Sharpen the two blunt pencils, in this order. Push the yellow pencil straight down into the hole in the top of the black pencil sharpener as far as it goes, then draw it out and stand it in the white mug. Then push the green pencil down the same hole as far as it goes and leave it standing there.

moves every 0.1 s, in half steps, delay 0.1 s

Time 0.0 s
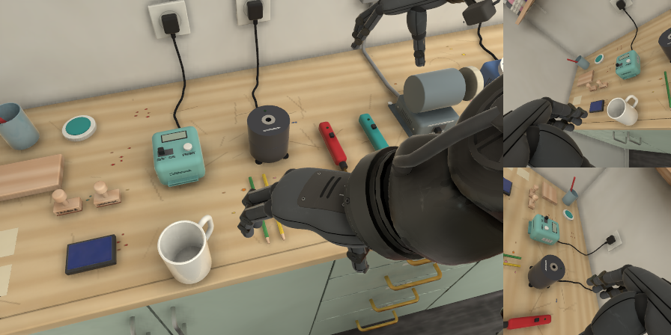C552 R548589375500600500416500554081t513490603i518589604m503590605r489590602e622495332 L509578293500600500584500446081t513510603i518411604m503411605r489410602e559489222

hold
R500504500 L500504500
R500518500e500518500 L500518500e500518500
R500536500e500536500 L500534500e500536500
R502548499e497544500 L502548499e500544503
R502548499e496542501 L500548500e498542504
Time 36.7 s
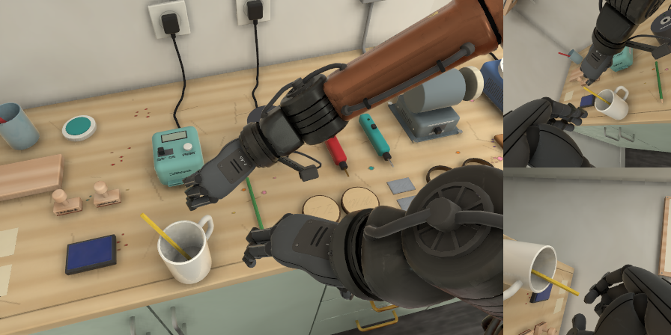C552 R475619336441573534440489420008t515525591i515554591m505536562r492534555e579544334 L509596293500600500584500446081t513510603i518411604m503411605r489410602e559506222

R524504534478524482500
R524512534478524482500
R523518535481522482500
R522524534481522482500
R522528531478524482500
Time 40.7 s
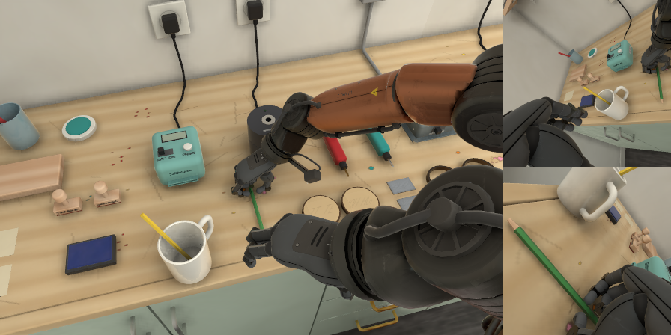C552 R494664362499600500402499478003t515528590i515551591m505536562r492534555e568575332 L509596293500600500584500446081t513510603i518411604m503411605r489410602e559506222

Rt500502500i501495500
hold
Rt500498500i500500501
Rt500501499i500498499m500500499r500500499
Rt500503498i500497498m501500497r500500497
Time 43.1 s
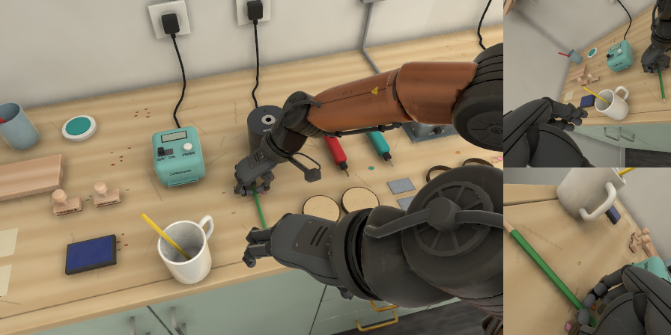C552 R494663362500600500402500478000t514530589i516546591m505536555r492532551e568575332 L509596293500600500584500446081t513510603i518411604m503411605r489410602e559506222

R500438500504500502500e508444501
R497434502513494507500e512436496
R494434505521488514500e515436496
R497438505526488517500r500499500
R498442504528488519500
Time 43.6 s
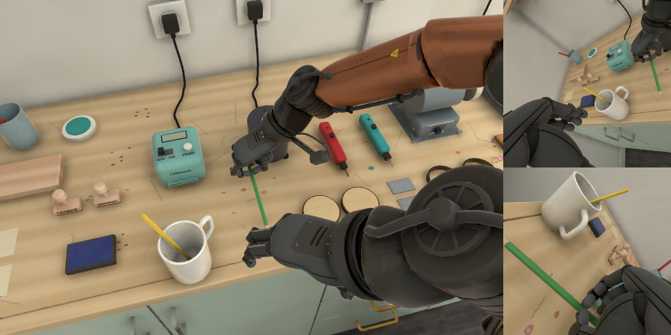C552 R493646363492599512404495472000t515531589i516546591m505536555r492531552e570560331 L509596293500600500584500446081t513510603i518411604m503411605r489410602e559506222

R497444502528486519500
R498446504526486517500
R499448506526488517500
R503448510529488518500
R506448518529486518500
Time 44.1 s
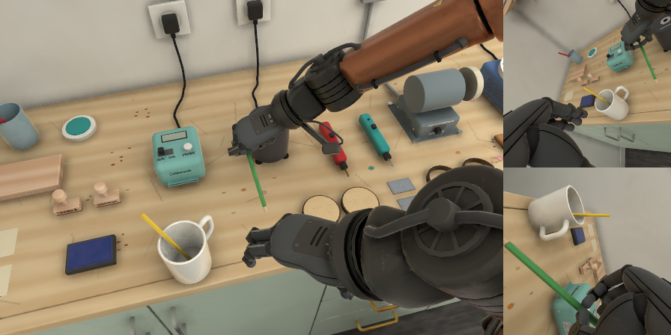C552 R492631365472590535409488459000t515531589i516546591m505536555r492530552e581546337 L509596293500600500584500446081t513510603i518411604m503411605r489410602e559506222

R509450524528484516500
R508454527526484517500
R507454528528486519500
R509454528530488519500
R512456529529486518500
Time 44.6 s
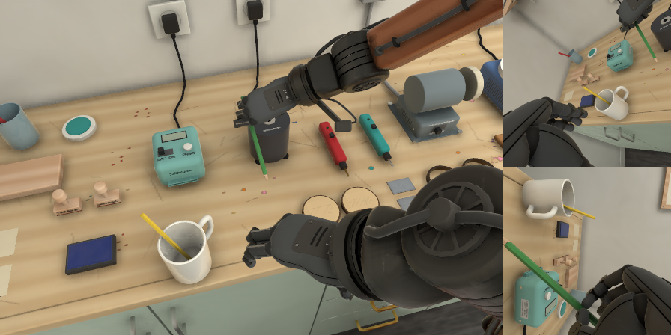C552 R493617372453572552418486444000t515531589i516546591m505536555r492530552e590539342 L509596293500600500584500446081t513510603i518411604m503411605r489410602e559506222

R514458527528486519500
R517460528528488519500
R515464526528488519500
R517470528529486518500
R518480532529486518500
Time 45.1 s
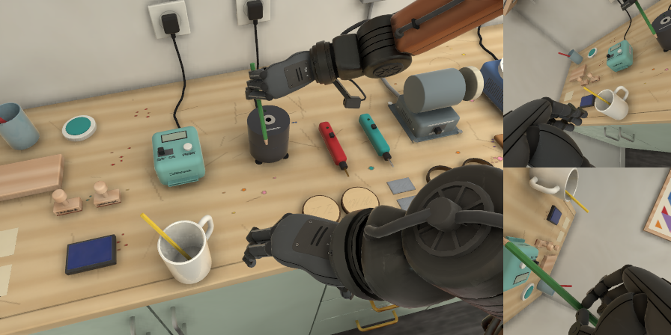C552 R497605380435546561428490431000t515531589i516546591m505536555r492530552e594535342 L509596293500600500584500446081t513510603i518411604m503411605r489410602e559506222

R520492538526488517500
R519504541524488517500
R519508541524488517500
R516510533520490512500
R512508521515494509500
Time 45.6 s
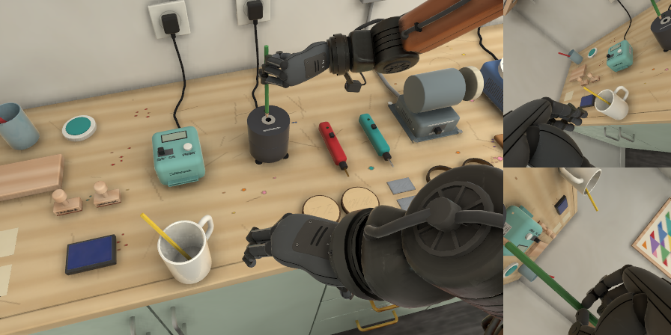C552 R502604391423520561438497422000t515531589i516546591m505536555r492530552e596540348 L509596293500600500584500446081t513510603i518411604m503411605r489410602e559506222

R506504508
hold
R500498500
hold
R500502500
R499510498498500497500
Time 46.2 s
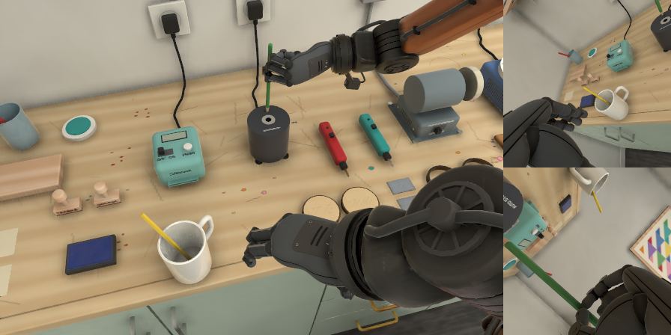C552 R503605393422515560439499421000t515531589i516546591m505536555r492530552e596543350 L509596293500600500584500446081t513510603i518411604m503411605r489410602e559506222

R499518496496500495500
R499520496
R499518498499500498500
R500516500
R500514500
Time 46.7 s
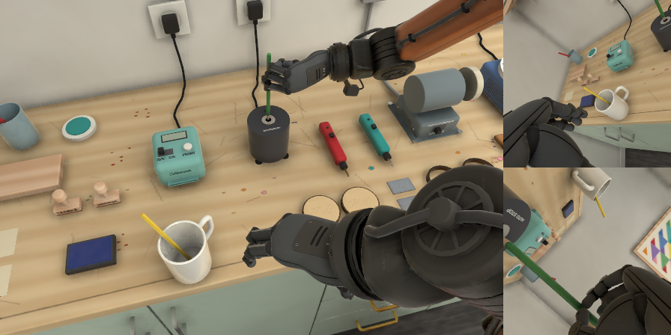C552 R502610392422518560439499421000t515531589i516546591m505536555r492530552e595545350 L509596293500600500584500446081t513510603i518411604m503411605r489410602e559506222

R500508500
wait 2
R502500499
hold
R502504499
R502508499
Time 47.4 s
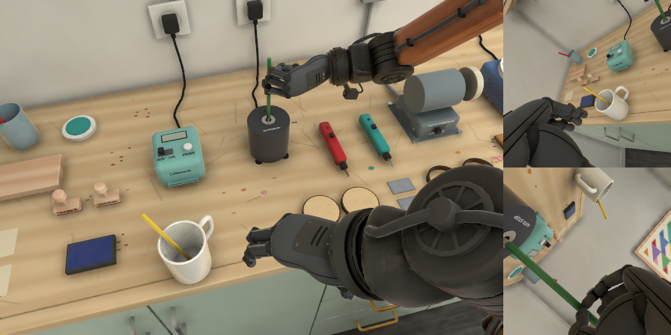C552 R502611392422518560439499421000t515531589i516546591m505536555r492530552e594547351 L509596293500600500584500446081t513510603i518411604m503411605r489410602e559506222

R500512500
R500516500
R502522499
R502524499
R500522500
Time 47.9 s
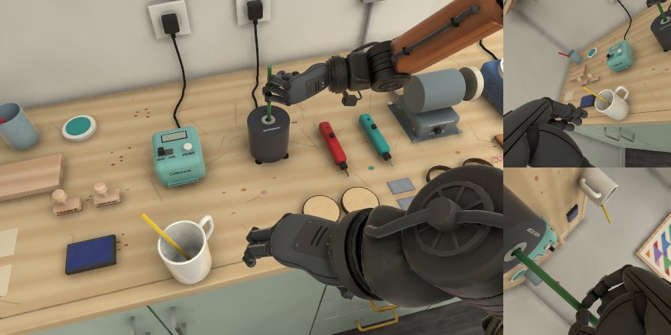C552 R503616392422518560439499421000t515531589i516546591m505536555r492530552e593549351 L509596293500600500584500446081t513510603i518411604m503411605r489410602e559506222

R500520500
R500516500
R500510500
hold
hold
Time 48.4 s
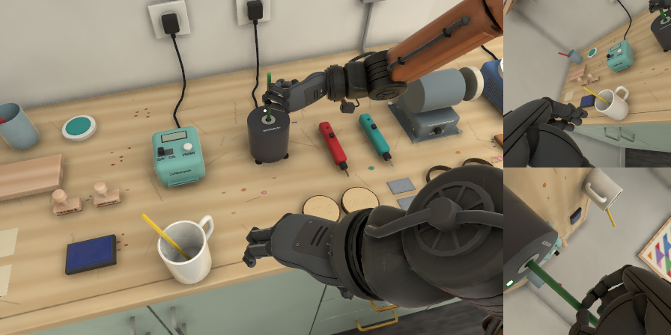C552 R502620392422518560439499421000t514531589i516546591m505536555r492530552e592553352 L509596293500600500584500446081t513510603i518411604m503411605r489410602e559506222

hold
Rt500501500i500499500
Rt500499500i500499500
Rt500498500i500502500
Rt500495500i499505500
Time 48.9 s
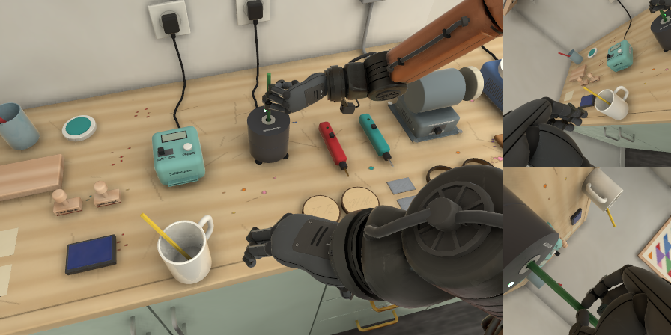C552 R502621392422518560439499421000t514530589i516546591m505536555r492530552e592553352 L509596293500600500584500446081t513510603i518411604m503411605r489410602e559506222

Rt500491500i499512500m500500502r500501501
Rt499489501i498512501m500500504r500502502
Rt500492501i499509500m500500505r500503503
Rm500500505
Ri500502500
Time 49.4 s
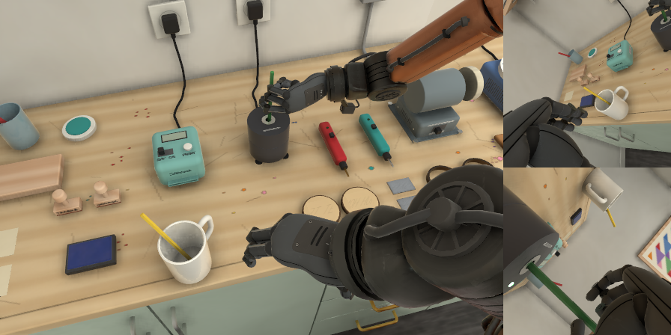C552 R502621392422518560439499421016t514519590i514560591m505536559r492532554e592553352 L509596293500600500584500446081t513510603i518411604m503411605r489410602e559506222

Rr500501501
hold
hold
hold
hold
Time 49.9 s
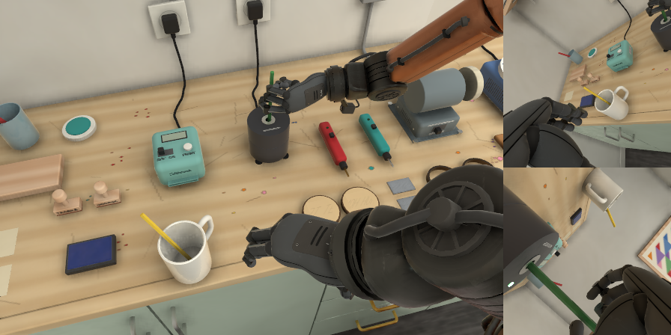C552 R502621392422518560439499421018t514518590i514561591m505536562r492534555e592553352 L509596293500600500584500446081t513510603i518411604m503411605r489410602e559506222

R506498495
R517494486
R527490479
R536484474e513464490
R542472469
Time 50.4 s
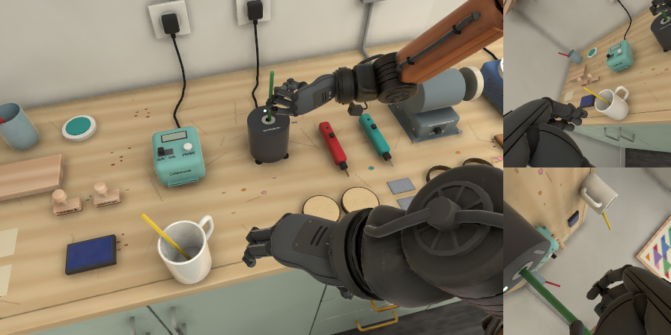C552 R507619389422518560439499421018t514518590i514561591m505536562r492534555e594550352 L509596293500600500584500446081t513510603i518411604m503411605r489410602e559506222

R542454467
R538440470
R531434478
R523442484
R514458489
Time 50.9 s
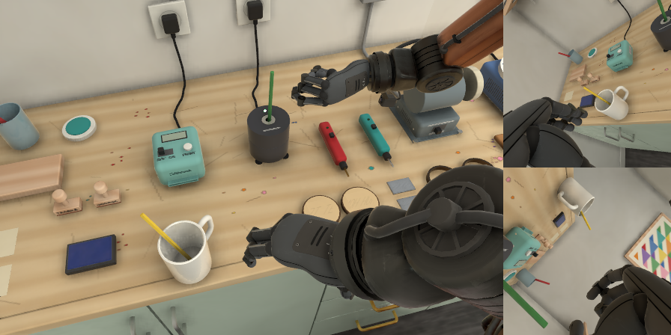C552 R517605381422518560439499421018t514518590i514561591m505536562r492534555e602534347 L509596293500600500584500446081t513510603i518411604m503411605r489410602e559506222

R508476494
R503490498
hold
hold
hold
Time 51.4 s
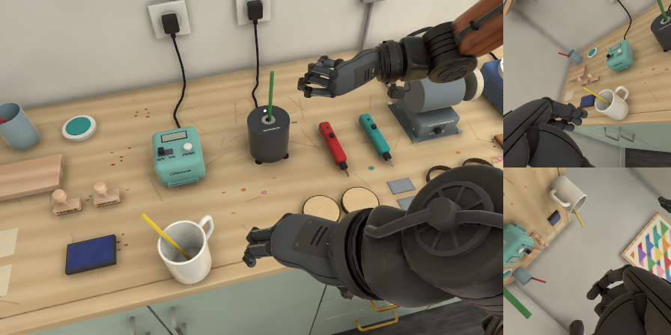C552 R518601380422518560439499421018t514518590i514561591m505536562r492534555e606529345 L509596293500600500584500446081t513510603i518411604m503411605r489410602e559506222

hold
hold
R500500497
hold
hold
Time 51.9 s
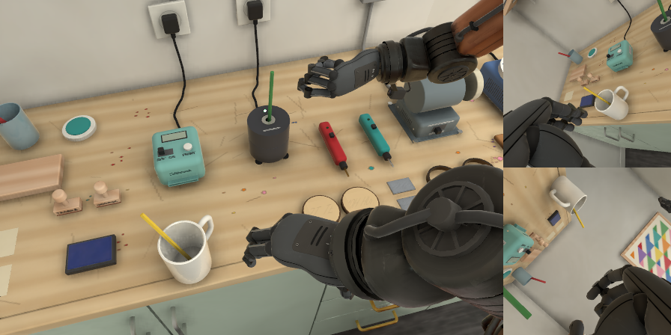C552 R518601380422518560439499421018t514518590i514561591m505536562r492534555e606529345 L509596293500600500584500446081t513510603i518411604m503411605r489410602e559506222

hold
hold
hold
hold
hold
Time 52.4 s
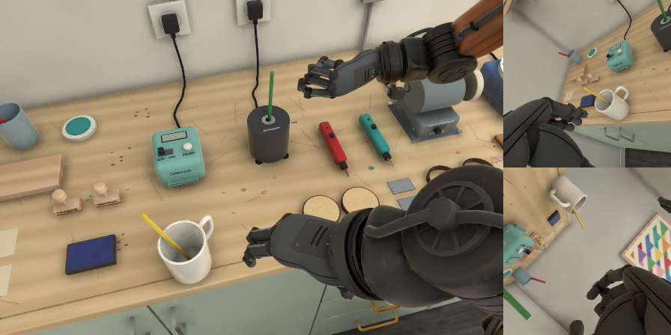C552 R518601380422518560439499421018t514518590i514561591m505536562r492534555e605529345 L509596293500600500584500446081t513510603i518411604m503411605r489410602e559506222

hold
hold
hold
hold
hold
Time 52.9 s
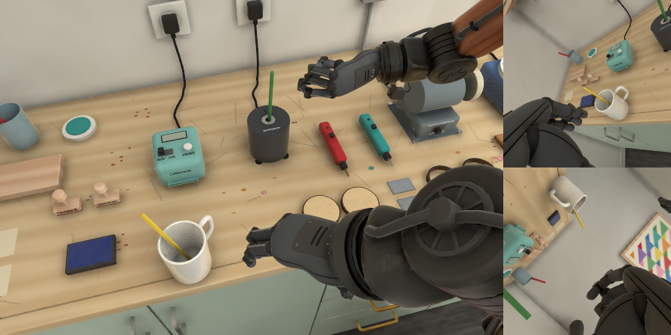C552 R518601380422518560439499421018t514518590i514561591m505536562r492534555e605529345 L509596293500600500584500446081t513510603i518411604m503411605r489410602e559506222

done
